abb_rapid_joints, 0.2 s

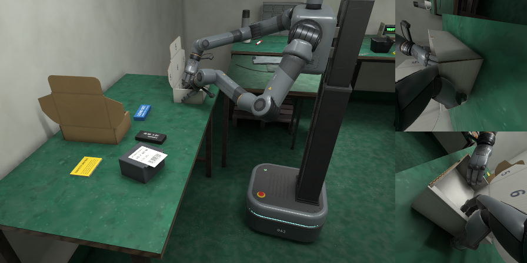R joints 54 42 -58 79 90 -54 -62, 643 -94 23, 25 -3 -97, -4 100 -4, 59, tips 16 7 123, 27 82 124, 6 83 125, -15 78 121. L joints 16 34 -36 108 26 -47 -52, 605 118 27, 70 19 -69, -14 98 13, 4, tips 16 -37 123, 25 -58 122, 6 -57 123, -13 -57 119. Torso joints 643. Base. Camera 124 1356 662, 27 -80 -54, -95 -30 -2
T_ROB_R: MoveAbsJ [54.0,42.0,-58.1,79.2,89.8,-54.1,-61.9], vmax, fine, tool0;
T_ROB_R: g_MoveTo 59.4;
T_ROB_R: Set_thumb [15.9,7.0,123.1];
T_ROB_R: Set_index [26.8,82.3,124.3];
T_ROB_R: Set_middle [5.6,83.4,124.6];
T_ROB_R: Set_ring [-15.3,77.6,120.9];
T_ROB_L: MoveAbsJ [15.5,34.1,-36.1,107.6,26.3,-47.4,-52.2], vmax, fine, tool0;
T_ROB_L: g_MoveTo 3.9;
T_ROB_L: Set_thumb [16.3,-37.4,122.9];
T_ROB_L: Set_index [24.6,-58.2,121.9];
T_ROB_L: Set_middle [5.6,-57.3,122.6];
T_ROB_L: Set_ring [-13.5,-56.8,119.4];
Set_torso [642.7];
Set_base [0.0,0.0,0.0];

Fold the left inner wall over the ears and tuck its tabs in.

T_ROB_R: MoveAbsJ [54.0,41.3,-58.7,78.1,89.4,-53.8,-62.2], vmax, fine, tool0;
T_ROB_R: g_MoveTo 57.9;
T_ROB_R: Set_thumb [16.4,8.2,123.3];
T_ROB_R: Set_index [26.7,82.4,124.5];
T_ROB_R: Set_middle [5.6,83.2,124.6];
T_ROB_R: Set_ring [-14.9,78.1,120.9];
T_ROB_L: MoveAbsJ [15.5,35.0,-35.6,106.6,31.1,-44.4,-54.6], vmax, fine, tool0;
T_ROB_L: g_MoveTo 0.0;
T_ROB_L: Set_thumb [18.8,-54.9,115.9];
T_ROB_L: Set_index [24.6,-54.2,120.4];
T_ROB_L: Set_middle [5.6,-54.8,121.6];
T_ROB_L: Set_ring [-13.7,-56.0,119.6];
Set_torso [641.4];
Set_base [0.1,0.0,0.0];
